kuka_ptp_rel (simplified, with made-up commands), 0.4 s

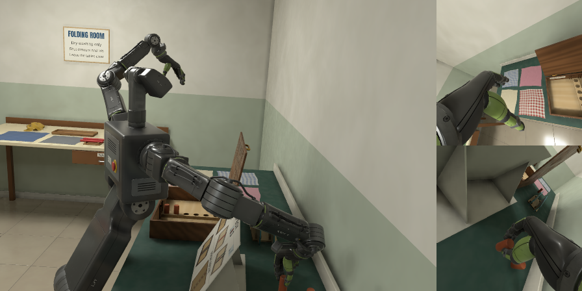R joints 85 85 -111 73 137 -72 -108, 349 -508 105, 1 0 -100, 17 99 0, 18, tips 15 30 124, 24 62 125, 6 63 125, -10 41 57, -21 40 52. L joints 8 126 28 70 122 -95 -1, 346 475 636, 0 0 -100, -100 0 0, 96, tips 15 12 123, 21 -106 124, 4 -106 125, -13 -107 122, -28 -104 102. Torso joints 475. Base. Camera -382 -1327 777, 48 85 -23, 88 -48 6

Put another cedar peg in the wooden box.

R: PTP_REL {A1 7.90, A2 5.18, A3 10.59, A4 6.06, A5 -7.66, A6 -11.24, A7 15.05}
R: GRIP(2.7)
R: SET_thumb({thumb_x 1.5, thumb_y 6.2, thumb_z -3.7})
R: SET_index({index_x -0.4, index_y -3.0, index_z -1.0})
R: SET_middle({middle_x -0.6, middle_y -3.1, middle_z -1.7})
